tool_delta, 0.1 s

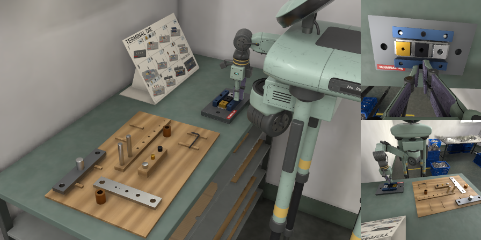R 242 790 1414, 0 100 1, 46 -1 89, 8. Base. Camera 1707, 0 54 84, 100 -1 0

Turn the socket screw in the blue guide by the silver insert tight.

R503496500500500559492 B500500500
